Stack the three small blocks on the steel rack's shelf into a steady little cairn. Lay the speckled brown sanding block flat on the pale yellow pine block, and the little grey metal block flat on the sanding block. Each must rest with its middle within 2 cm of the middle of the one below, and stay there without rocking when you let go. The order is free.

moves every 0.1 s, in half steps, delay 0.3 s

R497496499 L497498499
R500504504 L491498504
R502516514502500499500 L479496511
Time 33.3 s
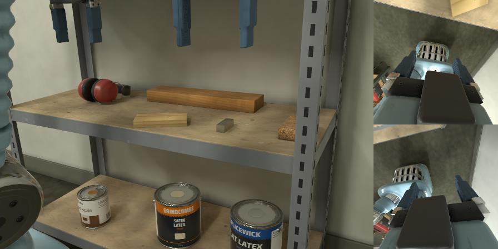C518 R514513383500600500587500451094e464466322 L442514450500600500587500451094e369469420

R507538532503500497500 L461496521
R513560551503500497500 L448496526
R520574568505500496500 L450498525
R528580577507500495500 L464498517
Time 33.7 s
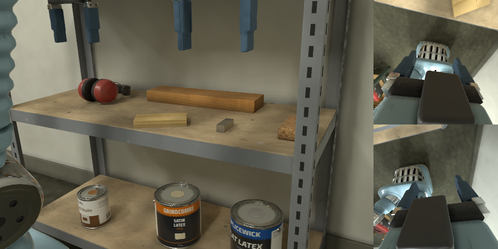C518 R514515385500600501587500451094e464466323 L440514452500600500587500450094e368468420

R535578583508500494500 L482498508
R542574584508500494500 L493496503
R549568586508500494500
R559562588508500494500
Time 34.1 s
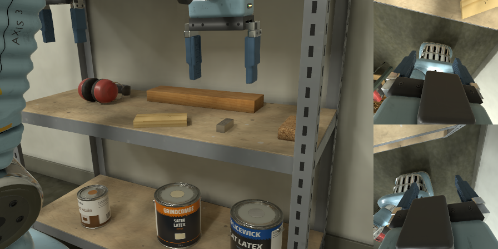C518 R520532401503600504587499451094e472467333 L431514456500600500587500451094e361467420

R565554588507500495500
R571548587507500495500
R579542586507500495500
R587534583507500495500
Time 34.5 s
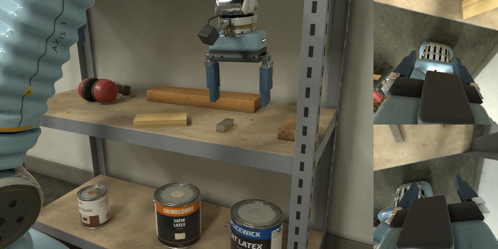C518 R530544416505600508587499451094e480471344 L431514456500600500587500451094e361467420

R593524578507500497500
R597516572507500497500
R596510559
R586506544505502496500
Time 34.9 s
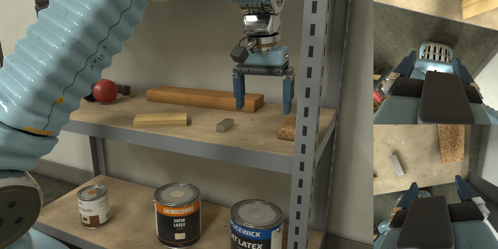C518 R546553433507599511587499451094e491482361 L431514456500600500587500451094e361467420

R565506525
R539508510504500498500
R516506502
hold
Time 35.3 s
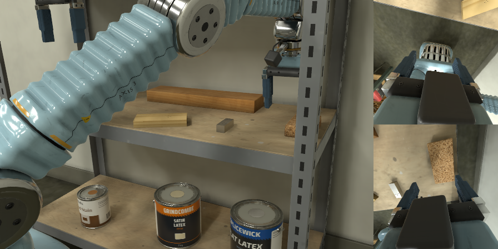C518 R564555443508599514587500450094e501500377 L431514456500600500587500451094e361467420

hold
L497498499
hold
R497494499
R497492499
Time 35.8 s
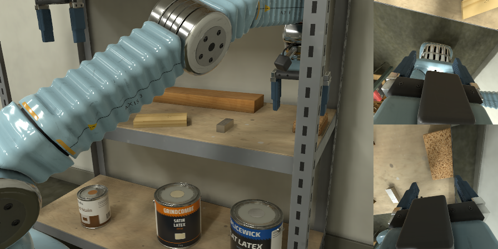C518 R568557444508599515587500450094e504507381 L431514456500600500587500451094e361467420

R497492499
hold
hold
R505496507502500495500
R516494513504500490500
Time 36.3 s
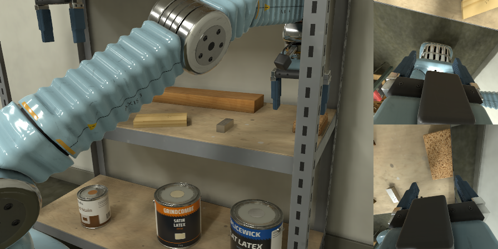C518 R568556444508598515587500450094e504507381 L431514456500600500587500451094e361467420

R530494524510500483500
R540496533513500479500
R539502531511498480500
R530512526510498483500
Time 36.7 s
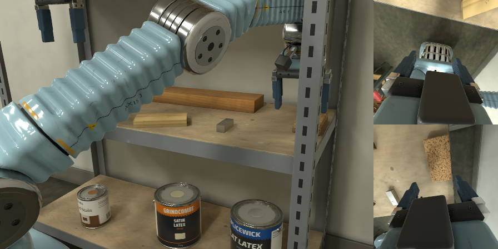C518 R571556446514597518587496450094e504507382 L431514456500600500587500451094e361467420

R519532514506500489500
R507548506
R501546502501500497500
R500528500502500499460
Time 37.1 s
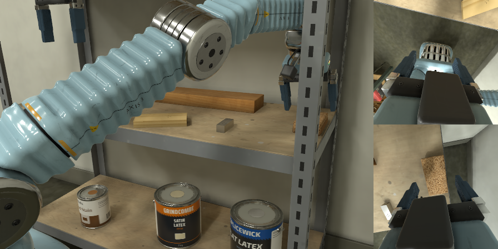C518 R577558451524594524586490451094e504509383 L431514456500600500587500451094e361467420

R499510498502500499460
R497502499500500500463
hold
hold
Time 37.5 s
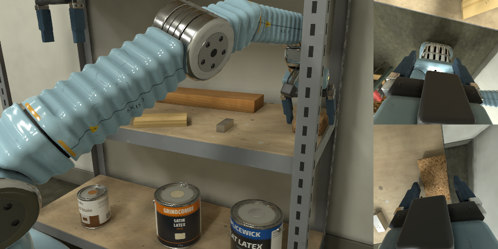C518 R578567452525593525586490450072e505509381 L431514456500600500587500451094e361467420

hold
R496486500 L485498506
R489472500500502500500 L471498514
R467456505500508500500 L454496524
R441450509500518500500 L446496527
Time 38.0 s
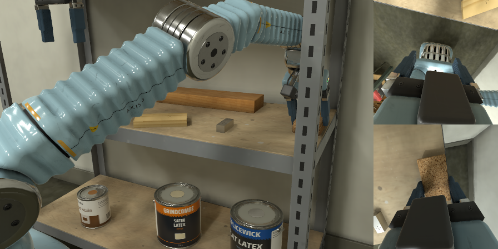C518 R578567452526594525586490450062e505509382 L431514456500600500587500451094e360467420

R414456517500526500500 L453498522
R396468520500532500500 L470498512
R386480522500534500500 L487498505
R384484523498536501500
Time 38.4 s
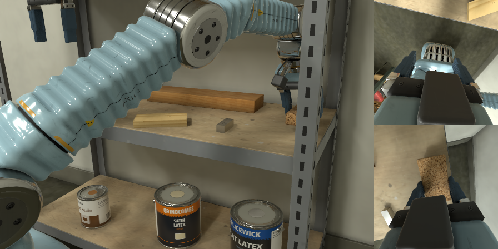C518 R572561453527593523583490445062e501503381 L424514460500600500587500451094e356467420

R382488523498536501500
R381490521498536501500
R381492521500536500500e445478519
R381494521500536500500
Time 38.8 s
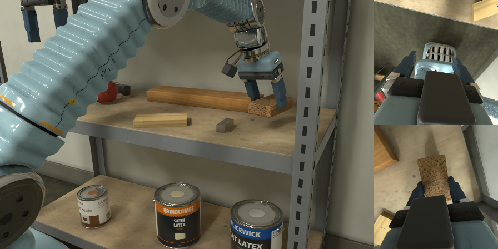C518 R548556458532593515566490426062e485488383 L420514462500600500587500451094e354467419

R382496523500536500500
R382496523500536500500
R381496521501536502500
R381498521501536502500
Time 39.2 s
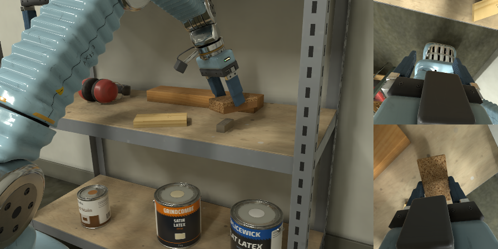C518 R524555463535593507546489412062e474484387 L420514462500600500587500451094e354467419

R381502521500538500500
R386504522500538500500
R403508517500534500500
R426512514501528502500
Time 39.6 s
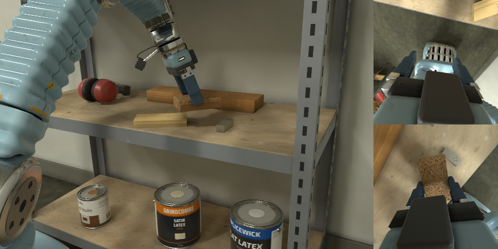C518 R501555468536593498522490403062e462484394 L420514462500600500587500451094e354467419

R456512508500518500500
R479510502
R495504498500502500500
hold
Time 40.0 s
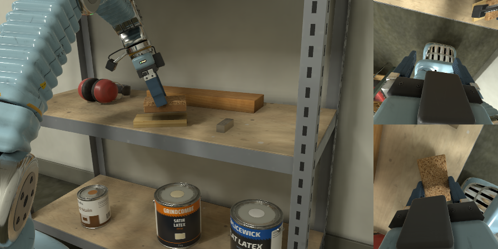C518 R483558472534593491500490401062e453488400 L420514462500600500587500451094e354467419

hold
hold
hold
L499496498
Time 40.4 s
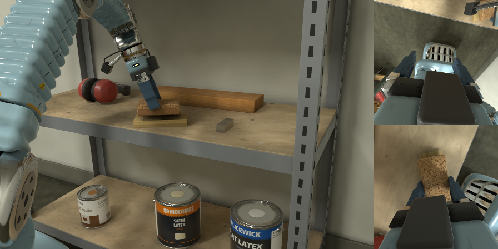C518 R482559472534593490498490401062e453488400 L420514462500600500587500451094e353467419

R502498499 L501494497
R504498498
hold
L499496498
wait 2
R499506498
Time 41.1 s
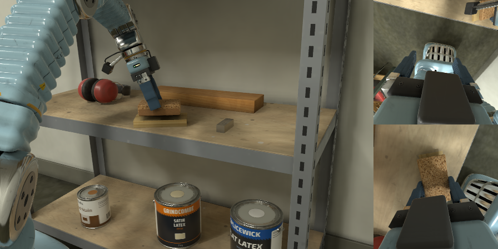C518 R482559472534593490498490401062e453488400 L420514462500600500587500451094e354467419

R499514498
R499518498
R500512500
R499506498
hold
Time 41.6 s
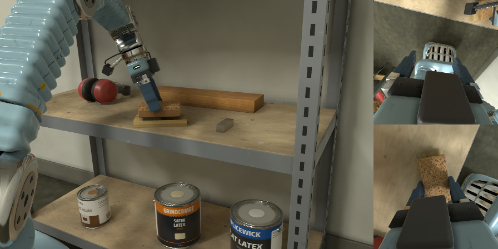C518 R482561472534593490498490401062e453488400 L420514462500600500587500451094e354467419

hold
R500498500
hold
hold
hold
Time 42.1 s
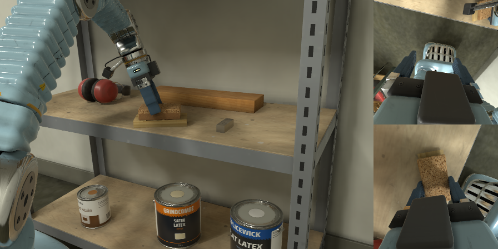C518 R482562472534593490498490401062e453489401 L420514462500600500587500451094e354467419

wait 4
R499496498500500500514
R499496498500500500512
R500496500500500500522
R502488499
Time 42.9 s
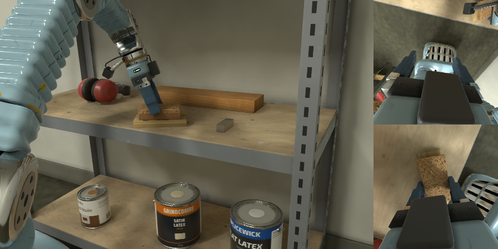C518 R482562472534593490498490401072e453489401 L420514462500600500587500451094e354467419

R503476497
R507462495
R513454495502498499500
R526456494502490499500
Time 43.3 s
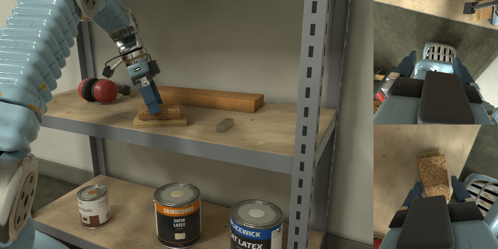C518 R482560472534593489498489401080e453488400 L420514462500600500587500451094e354467419

R537464491501478502500
R548476486502470504500
R556484483502464506496
R561490479502460506500
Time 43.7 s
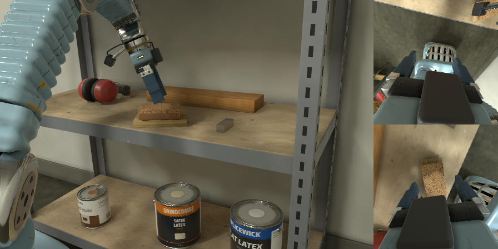C518 R486553471535593492503490401094e454486398 L420514462500600500587500451094e354467419

R562496478502460506493
R562498476502460504500
R562500476502460504493
R560502477502460506500
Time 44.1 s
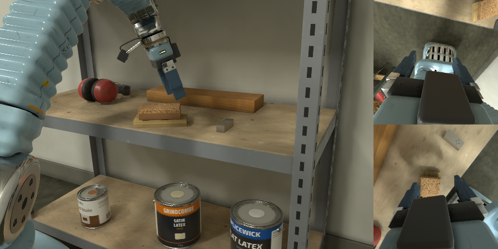C518 R499551467532595503531492405083e464481388 L420514462500600500587500451094e354467419

R558504478502460506493
R558506478502460506500
R556508479502460506493
R556510479502460506500
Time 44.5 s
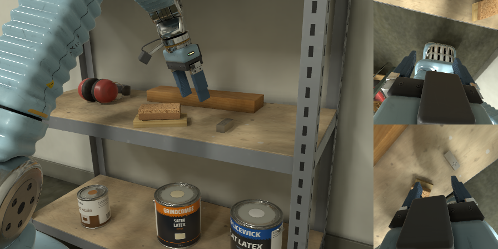C518 R509552463527596511554494416070e470479382 L420514462500600500587500451094e354467419

R552514478502460504494
R542516482502464504500
R530520488502468504500
R517518493502478504500
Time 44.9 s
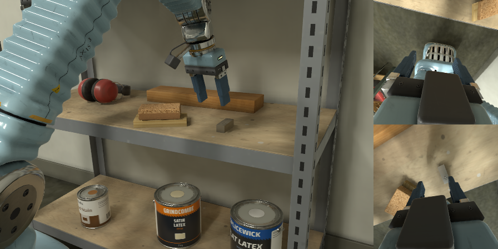C518 R522555459519596519577498437056e481480375 L420514462500600500587500451094e354467419

R507514495501488502500
R501506497
hold
R498498501
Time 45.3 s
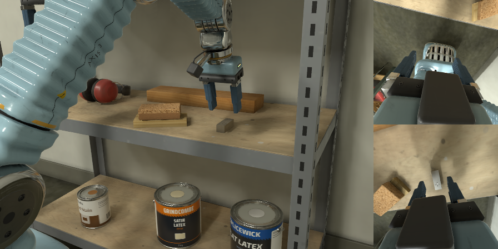C518 R526559457513597523586500450056e485482373 L420514462500600500587500451094e354467419

hold
hold
hold
hold
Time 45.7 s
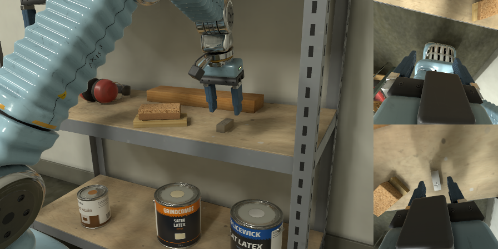C518 R526560457513596523587500450056e485482373 L420514462500600500587500451094e354467419

hold
R497498499
hold
R497496499
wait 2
R499506498
R499518498
R499532498
R499538498
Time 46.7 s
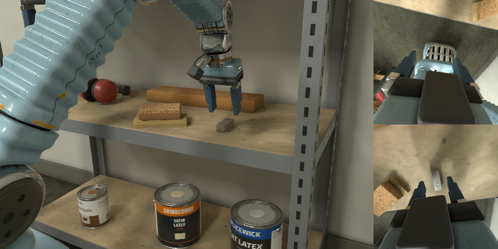C518 R526560457513596523587500450056e485482373 L420514462500600500587500451094e354467419

R499532498
R499520498500498500460
R500508500500498500460
R498502501500500500460
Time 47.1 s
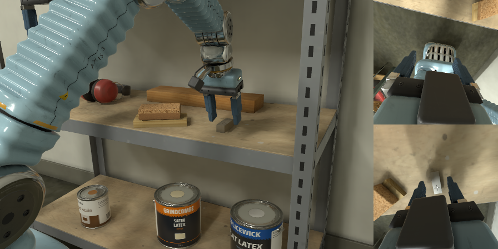C518 R526567457513597523587500450056e486483374 L420514462500600500587500451094e354467419

R498498501500500500468
hold
R499496498
hold
